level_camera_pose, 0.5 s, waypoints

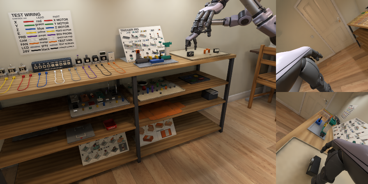R 454 317 1661, 0 100 0, -97 0 -24, 53, tips 15 -1 124, 24 90 126, 5 43 75, -11 40 66, -27 38 59. L 292 96 890, -17 97 -19, 78 25 58, 96, tips 15 12 123, 26 -105 124, 5 -106 125, -16 -106 122, -40 -102 103. Base. Camera 1236, -2 39 92, 100 5 0
R613579665500600500403500476053t500500500i500500500m500500500r500500500l500500500 L573524472483597481578525558096t500500500i500500500m500500500r500500500l500500500 B500500500

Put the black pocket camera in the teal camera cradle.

R613579665500600500403500476049t500504500m500500499r500500501l500499500
